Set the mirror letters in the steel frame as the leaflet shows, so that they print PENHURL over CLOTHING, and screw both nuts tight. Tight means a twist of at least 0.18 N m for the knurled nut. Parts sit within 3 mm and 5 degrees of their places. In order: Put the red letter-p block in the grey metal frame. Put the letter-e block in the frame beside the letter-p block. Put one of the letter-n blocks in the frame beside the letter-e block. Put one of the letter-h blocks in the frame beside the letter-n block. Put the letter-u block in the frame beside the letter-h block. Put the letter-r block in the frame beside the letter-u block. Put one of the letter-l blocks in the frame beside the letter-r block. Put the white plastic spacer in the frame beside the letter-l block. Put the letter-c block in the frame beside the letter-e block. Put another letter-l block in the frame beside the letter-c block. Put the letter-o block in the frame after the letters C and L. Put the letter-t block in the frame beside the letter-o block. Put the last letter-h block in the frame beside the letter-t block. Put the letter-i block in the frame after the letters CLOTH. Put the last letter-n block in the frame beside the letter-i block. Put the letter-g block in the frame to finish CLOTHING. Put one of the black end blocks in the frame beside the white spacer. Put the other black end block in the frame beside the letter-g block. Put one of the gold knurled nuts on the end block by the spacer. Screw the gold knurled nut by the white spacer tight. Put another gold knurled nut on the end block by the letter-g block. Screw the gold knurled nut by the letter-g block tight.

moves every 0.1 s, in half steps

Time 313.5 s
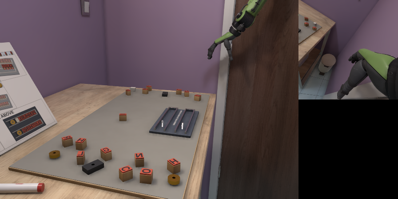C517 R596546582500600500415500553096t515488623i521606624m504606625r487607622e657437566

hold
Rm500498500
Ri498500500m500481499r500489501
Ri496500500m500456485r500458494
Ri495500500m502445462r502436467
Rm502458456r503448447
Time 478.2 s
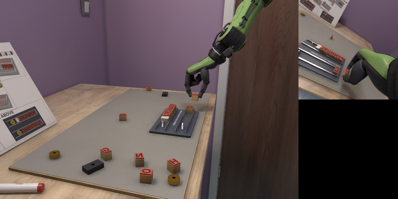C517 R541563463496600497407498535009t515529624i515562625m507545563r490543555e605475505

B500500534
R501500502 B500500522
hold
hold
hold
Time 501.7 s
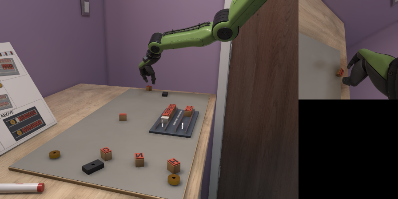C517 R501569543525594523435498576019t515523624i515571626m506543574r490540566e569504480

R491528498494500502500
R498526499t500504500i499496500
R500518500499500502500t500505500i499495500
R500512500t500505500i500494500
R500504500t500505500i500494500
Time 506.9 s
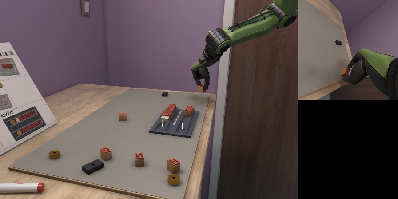C517 R556563497526595519450497586009t515530624i515563625m506545563r489543556e622493490

B476499558
R499500498 B472498567
B470498573
B468498578
R500500500500500500500 B466497580
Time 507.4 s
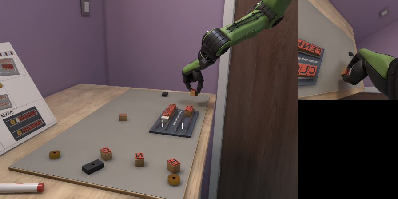C517 R543563479520595525428497570009t515530624i515563625m506545563r489543556e610494490

B466497582
B467497580
B468498575
B470498570
B473498563
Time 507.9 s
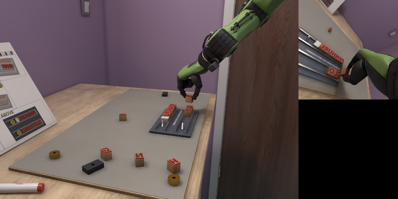C517 R535563457512595530412497548009t515530624i515563625m506545563r489543556e597494487

B477499555
B482499542
R500500500 B487499532
B492499520
R500500500 B497499510
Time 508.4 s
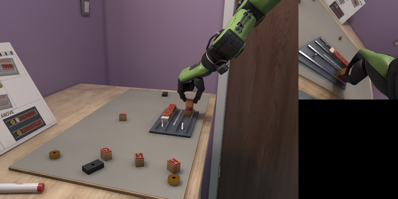C517 R534563448509595531407497536009t515530624i515563625m506545563r489543556e591493484

R501500502 B500499510
B501499518
R499500498 B500499519
hold
hold
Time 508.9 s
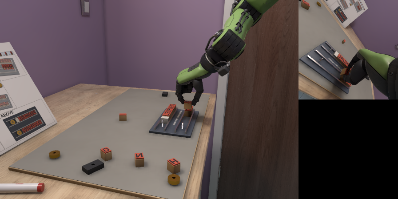C517 R532563443507595531405497532009t515530624i515563625m506545563r489543556e587493481

hold
hold
hold
hold
R501516504499500498500 B500500500
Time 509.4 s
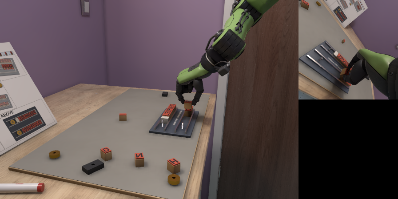C517 R532564443508595531406497533009t515530624i515563625m506545563r489543556e587493481

R500530508497502497500
R500530508
R499518504498500499500
hold
R502502499
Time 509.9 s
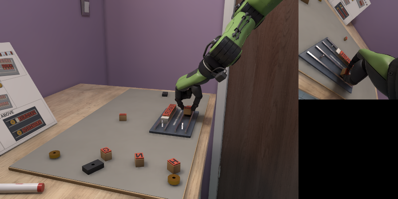C517 R532569444510595529406499533009t515530624i515563625m506545563r489543556e589495481

hold
hold
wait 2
Rt501519494
R500498500
hold
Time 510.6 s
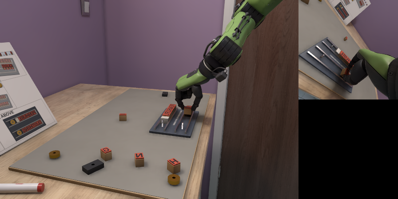C517 R532569444509595529406499533009t515530624i515563625m506545563r489543556e589495481

hold
hold
R499502502502498499500
R500502506502496499500
R500504506500496500500
R501506504
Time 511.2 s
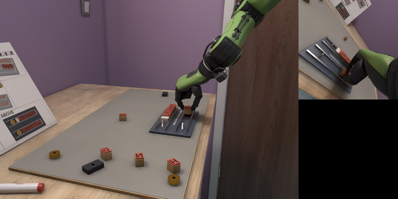C517 R532569445509595530405499531009t515530624i515563625m506545563r489543556e589494481

R501510502499500498500
R500512500499500498500
R500512500
R501510502498500499500
R501508502
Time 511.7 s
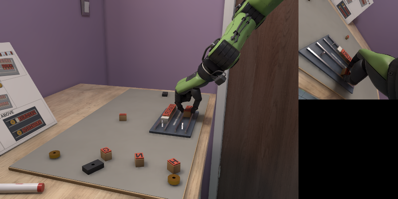C517 R532572446510595529405501531009t515530624i515563625m506545563r489543556e590496481

R501506504
hold
R503500503
hold
hold
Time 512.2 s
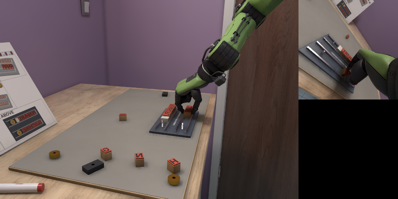C517 R533573446510595529405501531009t515530624i515563625m506545563r489543556e590495481

R501500502
hold
Rt501515496i502486496
Rt501505499i501495499
Rt500499500i500501500
Rt500498500i500502500
Rt500497500i500503500
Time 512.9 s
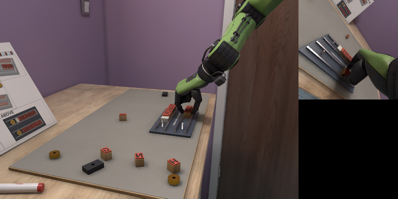C517 R533573447511595529405501531012t515528624i515565626m506545563r489543556e590495481

Rt500496500i500504500
Rt500496500i500504500m500500502r500498504
Rm500498507r501499505
Rm500498508r501499505
Ri500501500m500499507r500499506
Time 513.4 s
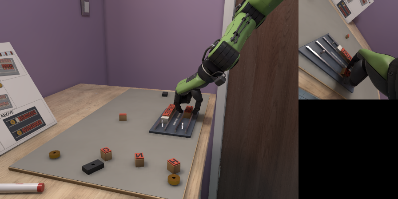C517 R533573447511595529405501531017t515524624i515570626m506543570r490541561e590495481

R499496498m500501505r500499505
R499482496502500501500m500500502r500499504
R498468494503502505500m500501502
R495468491500512508500r500500501
R491478488496522509500
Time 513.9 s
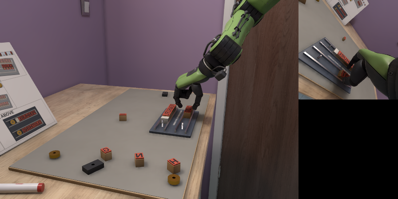C517 R532567445508595529407497536019t515523624i515571626m507544574r490540566e588494482

R487486483492530510500
R487488481490532511500
R487490481491534513500
R485490481491536513500
R485488481491536513500
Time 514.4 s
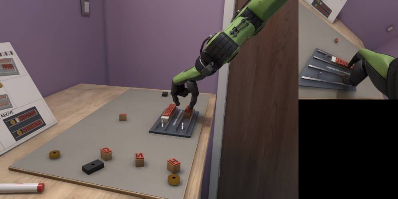C517 R528565440505598519423492563019t515523624i515571626m507544574r490540566e588501475

R484488479491536513500
R485490481490536511500
R485492481490534511500
R487494483490534511500
R487496483490536511500
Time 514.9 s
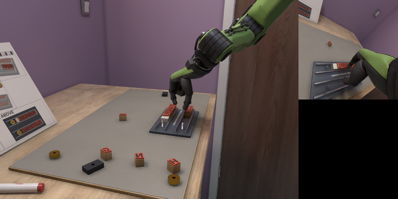C517 R524563435499600510447491584019t515523624i515571626m507544574r490540566e585508467

R487500483490536511500
R487504483490534511500
R488506485491534513500
R488508485491534513500
R490508486492530510500
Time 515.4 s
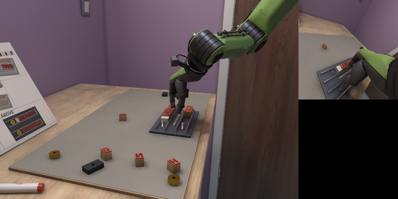C517 R521564430491600502476495597019t515523624i515571626m507544574r490540566e583513458

R493508488494524508500
R496504493497514505500
hold
R500498500
hold
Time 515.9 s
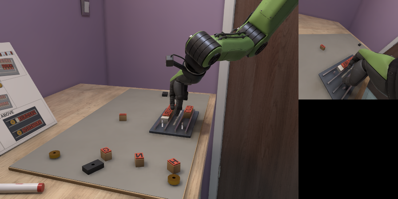C517 R520565429488599501485497599019t515523624i515571626m507544574r490540566e582515455

B500500501
B500500509
B500500523
R499500498 B500500540
R499500496 B500500555
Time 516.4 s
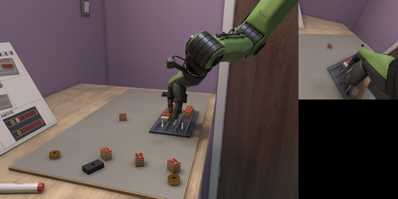C517 R517565419488599500477497597019t515523624i515571626m507544574r490540566e579515451

B500500565
R501500496500500500500 B500500572
B500500574
B500500571
R500498500 B500500564
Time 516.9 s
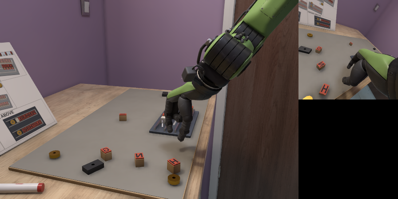C517 R516565383489599497453497588019t515523624i515571626m507544574r490540566e567515430

B500500553
R501500502 B500500539
B500500523
hold
R501500502
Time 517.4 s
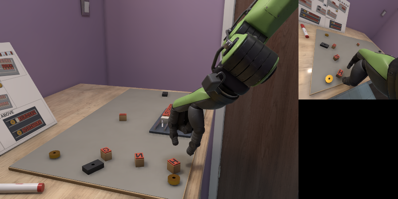C517 R518565370489599496445497583019t515523624i515571626m507544574r490540566e564515420

hold
hold
hold
R489512499500502500500
R479524499500504500500
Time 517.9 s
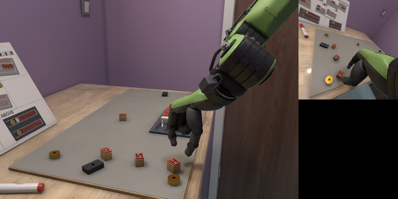C517 R516567370489599496446497584019t515523624i515571626m507544574r490540566e564515419

R477530500499502498500
R483530498498500499500
R491528498498500499500
R498524501498500499500t500504500i500495500
R500518500
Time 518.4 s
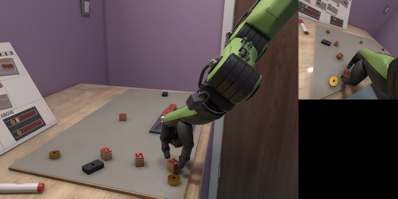C517 R513573370490599495446499584018t515524624i515570626m507544574r490540566e564516417

R501512502t500504500i500494500
R500506500500500500500t500504500i500494500
Ri500494500
Rt499500500i500498499
Rt500507498i501491497m500500499r500500499
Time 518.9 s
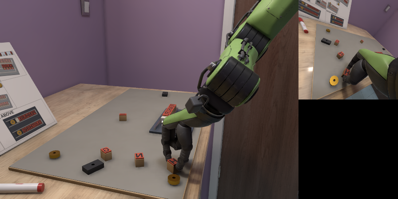C517 R513575370491599495446500584011t515527625i515564626m507544574r490540566e564516417

Rt501515496i502485495m500500497r500500497
Rt502521493i503481493
R500498500t502520494m500500497r500500497
R500486500i503481493m500500497r500500497
R500470500503500503500t502520494m500500497
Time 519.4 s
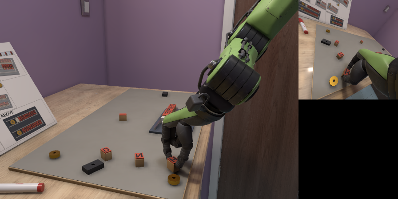C517 R513573370490599495446499584009t515529624i515562625m507544570r490540561e564516417

R502454499503494505500m500500497r500500497
R502448501503488505500
R505462503503476503500m500500497r500501497
R505484505502468501500
R507496504500462500500
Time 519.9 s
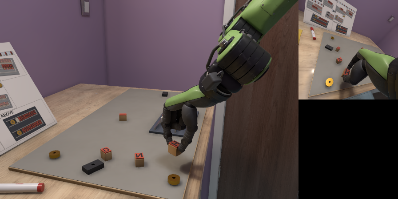C517 R514564371488599495432495573009t515529624i515562625m507544566r490541558e562512423

R509498502500460500500m500500497r500501498
R511498501500460500500
R513498501498460501500
R513496501498460501500
R513496501500460500500
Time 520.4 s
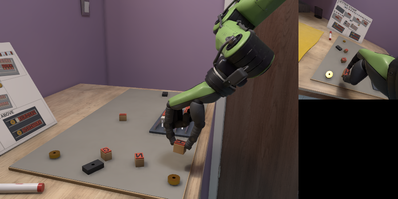C517 R517564371490599491412495547009t515529624i515562625m507544563r490542556e561506435

R515496500500460500500
R515494500500460500500
R516494498500460500500
R518496497500462500500
R518498497499462498500
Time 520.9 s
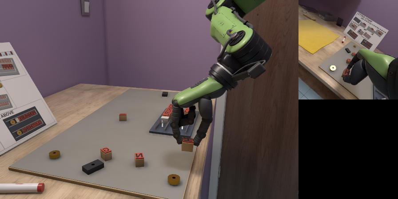C517 R521562371494599489401495510009t515529624i515562625m507544563r490542556e557495444

R517500495499460498500
R517502495501460498500
R515506496501462498500
R514506496501468496500
R510504497501474498500
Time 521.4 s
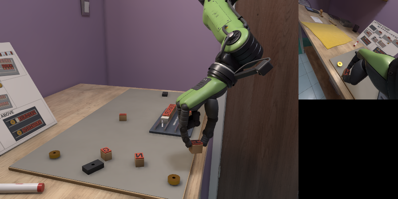C517 R525563370500599488403497478009t515529624i515562625m507544563r490542556e551483448

R506502498499486498500
hold
hold
R501500502500500500500
hold
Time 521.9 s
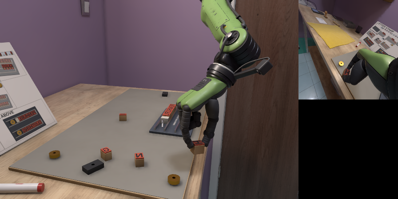C517 R525563370501599488404498474009t515529624i515562625m507544563r490542556e549481448

hold
B500500493
B500500480
B500500464
B500500450
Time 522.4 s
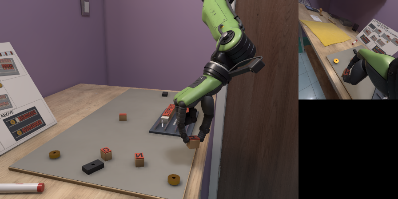C517 R524564378500599488402498480009t515529624i515562625m507544563r490542556e552481453

B500500439
R501498502 B500500430
R501498502 B500500425
B500500423
B500500424
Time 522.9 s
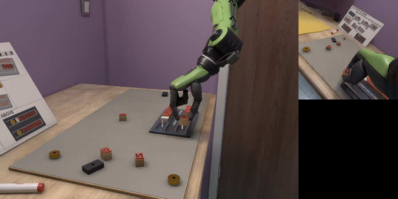C517 R524563409498599488400498503009t515529624i515562625m507544563r490542556e568480476

B500500427
B500500434
B500500443
B500500455
R499500498 B500500469
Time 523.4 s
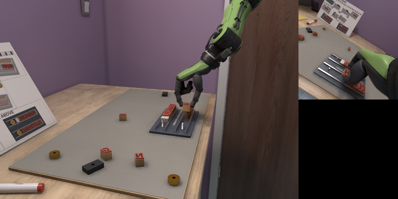C517 R530563439495599489404498526009t515529624i515562625m507544563r490542556e589480493

B500500485
R499500496
hold
hold
hold
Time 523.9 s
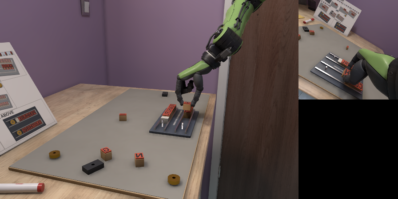C517 R531563440495599489404498528009t515529624i515562625m507544563r490542556e592481494

hold
R502516506499500498500
R503530510
R502530508
R501518504502500499500
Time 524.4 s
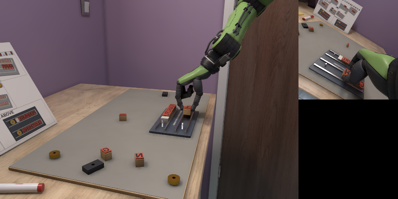C517 R531568442496599489404499528009t515529624i515562625m507544563r490542556e595485493

hold
R499502498500500500500
hold
hold
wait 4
R500502500502502499500
